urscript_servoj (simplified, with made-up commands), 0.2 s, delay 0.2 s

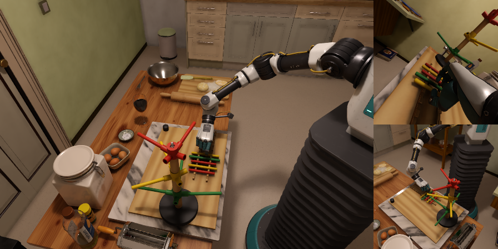R joints -20 61 72 136 -51 -101, 305 -470 810, 25 23 -94, 69 63 34, 10, tips 18 29 107, 18 66 108, 7 43 74, -10 40 66, -21 39 60. Torso joints 432. Base. Camera 802 108 1712, -40 -61 -69, -82 58 -3
servoj([-0.3453, 1.0580, 1.2640, 2.3705, -0.8894, -1.7597])
rq_move(227)
set_thumb([0.018, 0.029, 0.107])
set_index([0.018, 0.066, 0.108])
set_middle([0.007, 0.043, 0.074])
set_ring([-0.010, 0.040, 0.066])
set_little([-0.021, 0.039, 0.060])
set_torso([0.432])
set_base([0.000, 0.000, 0.0000])

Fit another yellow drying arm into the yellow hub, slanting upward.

servoj([-0.2730, 0.9855, 1.1913, 2.2830, -0.9456, -1.7667])
rq_move(244)
set_thumb([0.018, 0.032, 0.105])
set_index([0.018, 0.062, 0.107])
set_middle([0.007, 0.043, 0.073])
set_ring([-0.010, 0.040, 0.065])
set_little([-0.021, 0.039, 0.059])
set_base([0.000, 0.000, -0.0002])
